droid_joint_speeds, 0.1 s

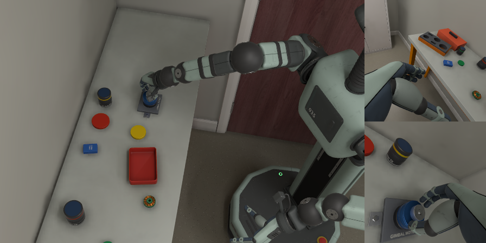R joints 121 -12 -34 95 0 -18 69, 532 -416 928, -1 0 -100, 27 -96 -1, 38, tips 13 14 105, 20 65 105, 5 64 105, -8 34 56. L joints 151 54 28 132 31 20 43, 504 192 1056, 40 -74 -54, -70 -63 34, 81, tips 13 10 103, 18 -89 104, 3 -89 105, -11 -90 102. Torso joints 736. Base. Camera 897 516 2233, -27 -49 -83, -91 41 6

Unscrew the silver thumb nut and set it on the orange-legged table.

[-0.04, 0.00, 0.02, 0.01, 0.02, 0.04, 0.02, 0.52, 0.000, 0.000, 0.000, 0.000, 0.000, 0.000, 0.000, 0.000, 0.000, 0.000, 0.000, 0.000, 0.00, 0.00, 0.00, 0.00, 0.00, 0.00, 0.00, 0.00, 0.000, 0.000, 0.000, 0.000, 0.000, 0.000, 0.000, 0.000, 0.000, 0.000, 0.000, 0.000, 0.000, 0.000, 0.000, 0.00]
